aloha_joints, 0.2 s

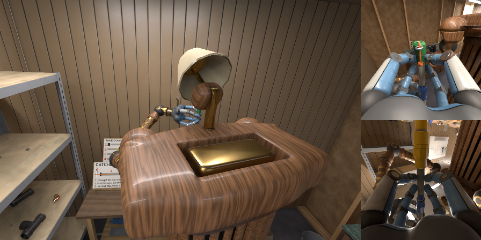R joints 70 29 -61 116 132 -103 -97, 441 -170 517, -40 92 1, -64 -29 71, 28, tips 0 -25 178, 23 1 178, 2 23 178, -23 -2 179. L joints 18 60 -54 105 140 -71 83, 443 -162 729, -70 -71 3, -51 53 68, 25, tips 0 23 177, 22 -5 177, 2 -22 177, -23 3 177. Torso joints 553. Base. Camera -453 298 1127, 86 -33 -39, -33 -94 5
[0.321, 1.054, -0.941, 1.832, 2.450, -1.239, 1.448, 0.13, 0.000, 0.023, 0.177, 0.022, -0.005, 0.177, 0.002, -0.022, 0.177, -0.023, 0.003, 0.177, 1.222, 0.514, -1.058, 2.018, 2.306, -1.789, -1.698, 0.14, 0.000, -0.025, 0.178, 0.023, 0.001, 0.178, 0.002, 0.023, 0.178, -0.023, -0.002, 0.179, 0.553, 0.000, 0.000, 0.000]

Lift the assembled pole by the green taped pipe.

[0.321, 1.055, -0.941, 1.832, 2.451, -1.238, 1.449, 0.05, 0.000, 0.016, 0.174, 0.010, 0.000, 0.171, 0.000, -0.011, 0.172, -0.013, 0.000, 0.172, 1.223, 0.513, -1.058, 2.018, 2.305, -1.790, -1.698, 0.07, 0.000, -0.024, 0.178, 0.022, 0.001, 0.178, 0.002, 0.022, 0.178, -0.022, -0.002, 0.179, 0.553, 0.000, 0.000, 0.000]
